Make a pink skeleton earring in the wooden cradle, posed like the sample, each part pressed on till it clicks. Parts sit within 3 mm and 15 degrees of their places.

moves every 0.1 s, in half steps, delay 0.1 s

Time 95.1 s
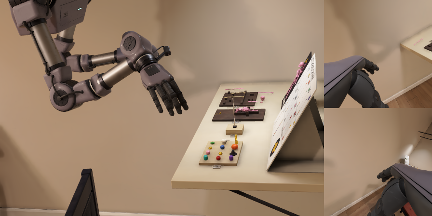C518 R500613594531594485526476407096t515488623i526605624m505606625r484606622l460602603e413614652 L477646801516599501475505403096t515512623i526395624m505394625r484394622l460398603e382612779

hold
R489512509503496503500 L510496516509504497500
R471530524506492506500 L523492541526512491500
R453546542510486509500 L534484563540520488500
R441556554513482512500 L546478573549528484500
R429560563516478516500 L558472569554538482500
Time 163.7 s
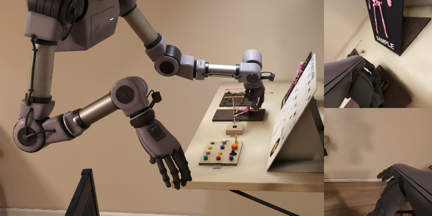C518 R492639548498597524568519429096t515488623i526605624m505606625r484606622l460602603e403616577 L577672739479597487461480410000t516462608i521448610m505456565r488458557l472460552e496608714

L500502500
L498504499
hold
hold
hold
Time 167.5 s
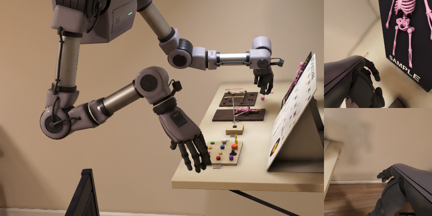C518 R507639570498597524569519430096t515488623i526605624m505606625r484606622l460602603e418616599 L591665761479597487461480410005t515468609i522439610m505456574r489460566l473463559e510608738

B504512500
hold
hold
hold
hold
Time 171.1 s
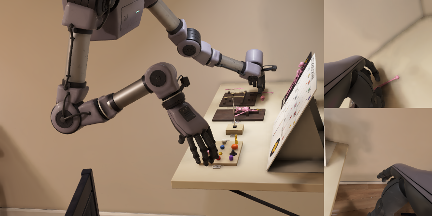C518 R511639577498597524569519430096t515488623i526605624m505606625r484606622l460602603e423616606 L595679811502600509479509403005t515468609i522439610m505456574r489460566l473463559e518602755

L500506500
L500506500
L498506499
hold
hold
L498504499t501498501i500504500
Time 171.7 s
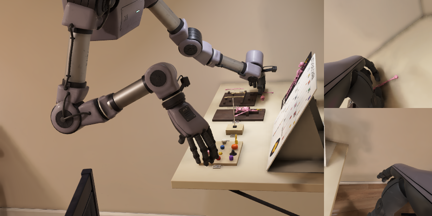C518 R512639577498597524569519430096t515488623i526605624m505606625r484606622l460602603e423616606 L595680811502600508478509403005t515468608i522439610m505456574r489460566l473463559e519602754

L498502499t501496501i500505500
Li500505500
Lt500497501i499505500
Lt500498501i499505500
Lt500497500i499505499
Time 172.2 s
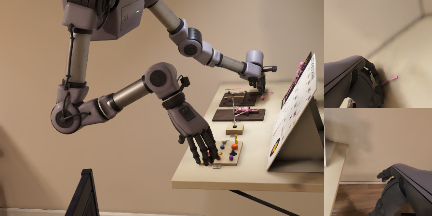C518 R512639577498597524569519430096t515488623i526605624m505606625r484606622l460602603e423616606 L595680811502600508478509403000t515464608i521446610m505456574r489460566l473463559e519602754

Lt500501500i500501499
L498498499t501499499i500502498m500500499
L496490499t501497498i500504497m500500497r500500497l500500498
L497484501
L499482502t501496498i500504498m500500497r500500497l500500497
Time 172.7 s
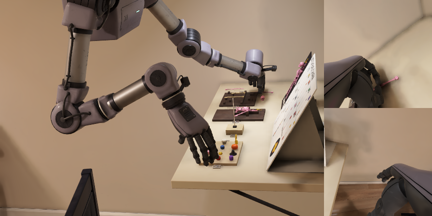C518 R512639577498597524569519430096t515488623i526605624m505606625r484606622l460602603e423616606 L595678811502600509479509403000t516464608i521448609m505456572r489460564l473462558e518602755

L502480501t501495498i500505498m500500497r500500497
L500480500i500505497m500500497l500500498
L500486500t501494498i500506497m500500497r500500497l500500498
Lm500500497r500499497l500500498
hold
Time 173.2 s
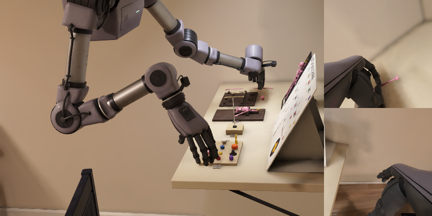C518 R512639577498597524569519430096t515488623i526605624m505606625r484606622l460602603e423616606 L595674811502600509479509403000t516464608i521449610m505456567r489460560l473462555e514603757

Lm500500497r500499498l500499498
L500498500
L497482497m500499498r500499498
L492464491501500496500m500499498l500499499
L480452479506502489500
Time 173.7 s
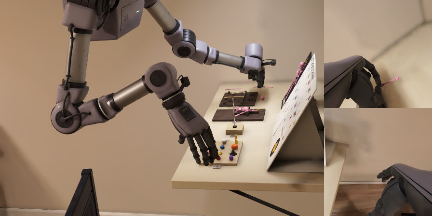C518 R512639577498597524569519430096t515488623i526605624m505606625r484606622l460602603e423616606 L595671810502600509479509403000t516463609i521449610m505456564r488458556l473462552e513603758

L466448463510502482500
L455462451513500475500r500499500l500499499
L451476444514500471500
L446488440514502469500
L445492438514502469500
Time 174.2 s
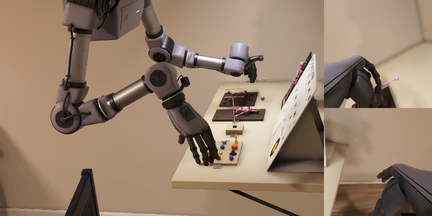C518 R511639577498597524569519430096t515488623i526605624m505606625r484606622l460602603e423616606 L585660799523595520481524405000t516463609i521449610m505455563r488457556l472460551e490608765

L439496429513502473500
L437498424509502480500
L437500424501502490500
L440502427496502501500
L443504431489502513500
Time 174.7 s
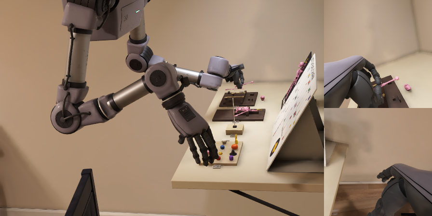C518 R511639577498597524569519430096t515488623i526605624m505606625r484606622l460602603e423616606 L569659779540588526485534407000t516464609i521449610m505455563r488457556l472460551e467613757

L448506434484500522500
L454508441482500528500
L461510447481500532500
L464514455482500534500
L468518456483500532500
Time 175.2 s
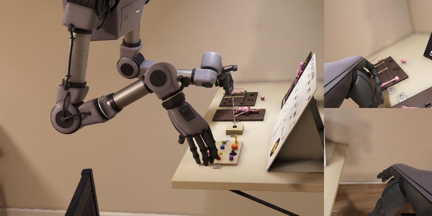C518 R511639577498597524569519430096t515488623i526605624m505606625r484606622l460602603e423616606 L555661763519597512479516404000t516464609i521449610m505455563r488457556l472460551e459615745

L470526458484500528500
L473532466489500522500
L482532477491500514500
L488528485
L496516494
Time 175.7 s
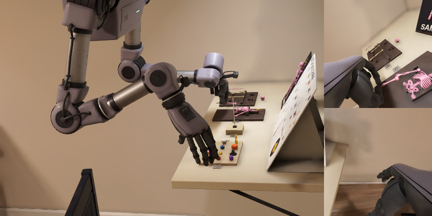C518 R512639577498597524569519430096t515488623i526605624m505606625r484606622l460602603e423616606 L547669753499600501477501403000t516464609i521449610m505455563r488457556l472460551e460617738

hold
L500500500
hold
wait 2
L506504494
L512508489502500501500
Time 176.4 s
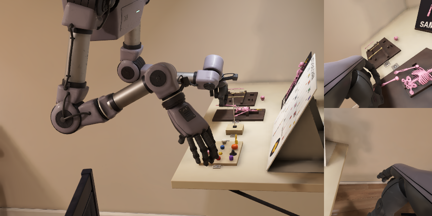C518 R512639577498597524569519430096t515488623i526605624m505606625r484606622l460602603e423616606 L547670753499600501477501403000t516464609i521449610m505455563r488457556l472460551e460618736

L509508490
L503508497
hold
hold
hold
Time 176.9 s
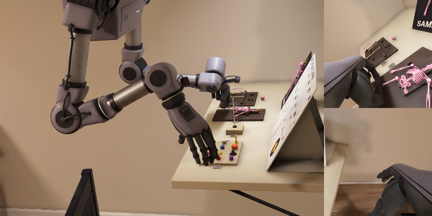C518 R512639577498597524569519430096t515488623i526605624m505606625r484606622l460602603e423616606 L548672751498600502477502403000t516464609i521449610m505455563r488457556l472460551e462618734

hold
L500502500
hold
L500502500
L500502500
L500502500
L500502500
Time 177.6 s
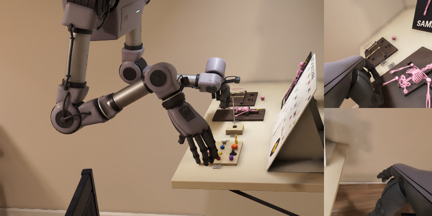C518 R512639577498597524569519430096t515488623i526605624m505606625r484606622l460602603e423616606 L548672751498600502477502403000t516464609i521449610m505455563r488457556l472460551e462618734

L500502500
L500502500
hold
hold
hold
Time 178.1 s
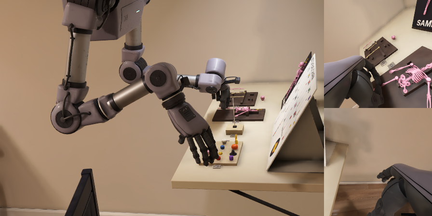C518 R512639577498597524569519430096t515488623i526605624m505606625r484606622l460602603e423616606 L548673751498600502477502403000t516464609i521449610m505455563r488457556l472460551e462618734

hold
Lt500496498i500504498
Lt500499500i500501500
Lt500501500i500499500
hold
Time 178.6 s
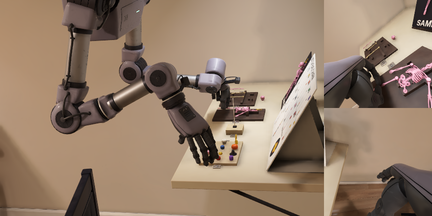C518 R512639577498597524569519430096t515488623i526605624m505606625r484606622l460602603e423616606 L548673751498600502477501403000t515464609i521449610m505455563r488457556l472460551e462618734

Lt500502500i500498500
Lt500504500i501494500m500501505r500502504l500501503
Lt500506500i501491500m500502507r500501505l500501504
Lt500504500m500501509r500501505l500501505
Lt500501500m500500506r500501505l500501505
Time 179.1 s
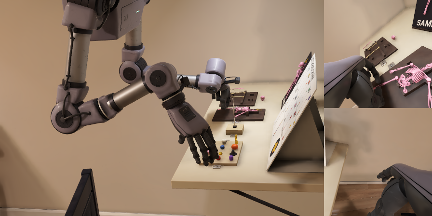C518 R512639577498597524569519430096t515488623i526605624m505606625r484606622l460602603e423616606 L548673751498600502477502403003t515468609i522443610m505457567r488458559l473461553e462618734

Lt500499500i500499500m500499504r500501504l500501504
Lr500501504l500501503
hold
Lm500500501
hold
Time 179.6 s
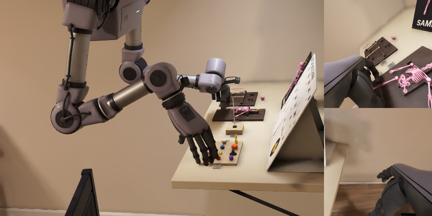C518 R512639577498597524569519430096t515488623i526605624m505606625r484606622l460602603e423616606 L548673751498600502477502403006t515468609i522439610m505456574r489460566l473462559e462618734

hold
L500494500
L500488500
L500484500
L499478504501500498500
L499472521508498490500
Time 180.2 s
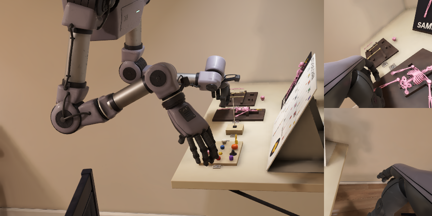C518 R512639577498597524569519430096t515488623i526605624m505606625r484606622l460602603e423616606 L548670751499600502477502403006t515468609i522439610m505456574r489460566l473462559e462618734

L500470544515496480500
L499478567524494466500
L500488582532492454500
L500496590536492449500
L501498599535492451500
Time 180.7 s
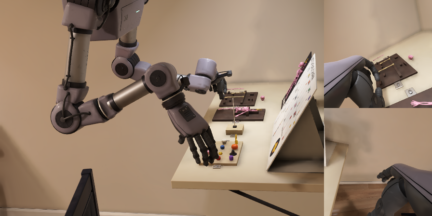C518 R511639577498597524569519430096t515488623i526605624m505606625r484606622l460602603e423616606 L549664768527594523487527405006t515468609i522439610m505456574r489460566l473462559e454615744

L503500606530492461500
L507502614521492473500
L510502617508490494500
L512502622494486511500
L514502616482486523500
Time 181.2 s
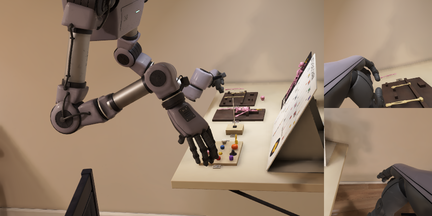C518 R511639577498597524569519430096t515488623i526605624m505606625r484606622l460602603e423616606 L551664800543580542503546411006t515468609i522439610m505456574r489460566l473462559e456607763

L513504607472488533500
L514508599464490539500
L514514591461490542500
L512522578467492535500
L508530564474494527500
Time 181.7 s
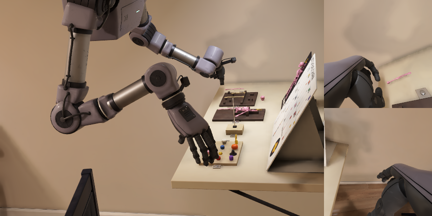C518 R512639577498597524569519430096t515488623i526605624m505606625r484606622l460602603e423616606 L554667828512597519502519402006t515468609i522439610m505456574r489460566l473462559e472593785

L505534544484496518500
L504530525492498510500
L500520506
L500508500
hold
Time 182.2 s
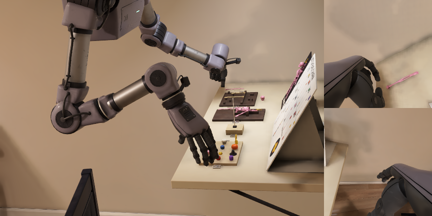C518 R512639577498597524569519430096t515488623i526605624m505606625r484606622l460602603e423616606 L555674836500600509503509400006t515468609i522439610m505456574r489460566l473462559e483594784

hold
L504506499500498500500
L511512499
L513512498
L511512497
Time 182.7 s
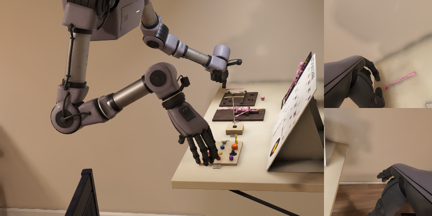C518 R512639577498597524569519430096t515488623i526605624m505606625r484606622l460602603e423616606 L556676836500600509504509400006t515468609i522439610m505456574r489460566l473462559e485596782

L507514498
L503514499
L500512500
L500512500
L500508500
